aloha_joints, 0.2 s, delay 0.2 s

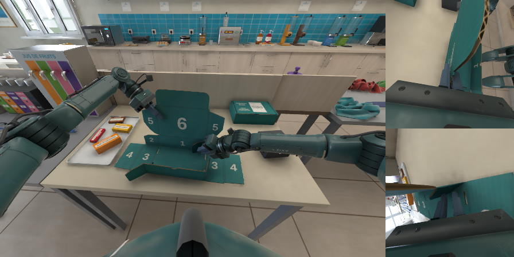R joints 77 40 -102 102 -118 29 -91, 511 -42 34, 39 59 -71, -10 -74 -67, 13. L joints 78 27 -64 49 113 -94 -71, 580 134 176, -19 -68 -71, -98 13 13, 2. Torso joints 362. Base. Head 0 40. Camera 114 0 500, 77 0 -64, 0 -100 0
[1.363, 0.464, -1.111, 0.856, 1.971, -1.640, -1.244, 0.02, 1.338, 0.701, -1.776, 1.779, -2.063, 0.499, -1.591, 0.12, 0.362, 0.000, 0.000, 0.000, -0.001, 0.699]

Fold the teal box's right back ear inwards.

[1.359, 0.465, -1.108, 0.859, 1.972, -1.635, -1.244, 0.00, 1.482, 0.804, -1.800, 1.889, -1.815, 0.585, -1.743, 0.12, 0.363, 0.000, 0.000, 0.000, -0.001, 0.701]
